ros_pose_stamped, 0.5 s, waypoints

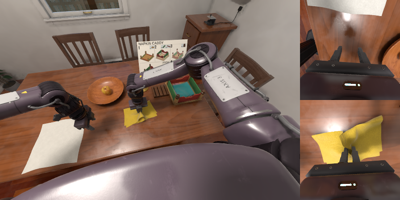R 468 -10 38, 0 0 -100, 5 -100 0, 12. L 400 271 109, 0 0 -100, 100 0 0, 51. Base. Head -12 56. Camera 126 -13 671, 54 -12 -83, -21 -98 0
right_pose: {position: {x: 0.4678, y: -0.0099, z: 0.0377}, orientation: {x: 1.000, y: 0.024, z: 0.001, w: 0.000}}
right_gripper: {position: 0.0121}
left_pose: {position: {x: 0.3998, y: 0.2707, z: 0.1091}, orientation: {x: 0.707, y: 0.707, z: 0.000, w: 0.002}}
left_gripper: {position: 0.0510}
base: {forward: 0.0000, left: 0.0000, turn_left: 0.000}
head: {pan: -0.208, tilt: 0.976}

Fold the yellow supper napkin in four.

right_pose: {position: {x: 0.4678, y: -0.0099, z: 0.0537}, orientation: {x: 1.000, y: 0.023, z: -0.001, w: -0.001}}
right_gripper: {position: 0.0067}
left_pose: {position: {x: 0.3993, y: 0.2711, z: 0.1090}, orientation: {x: 0.709, y: 0.705, z: 0.001, w: -0.001}}
base: {forward: 0.0000, left: -0.0002, turn_left: 0.001}
